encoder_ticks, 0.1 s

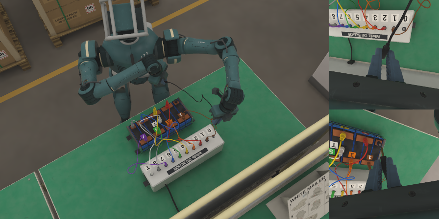R joints 110 -2 -72 98 -63 87 -128, 248 137 336, -13 26 -96, -80 55 26, 10. L joints 133 45 -125 64 -49 96 25, 521 339 361, 3 -25 -97, -18 95 -25, 10. Torso joints 371. Base. Camera 1084 73 1617, -47 3 -88, 15 99 -4
3304,2028,1228,3166,1326,3034,588,10,3564,2558,623,2776,1491,3141,2334,10,371,0,0,2048

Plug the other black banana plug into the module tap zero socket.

3304,2028,1229,3166,1326,3034,588,0,3564,2559,623,2776,1491,3141,2334,0,371,0,0,2048
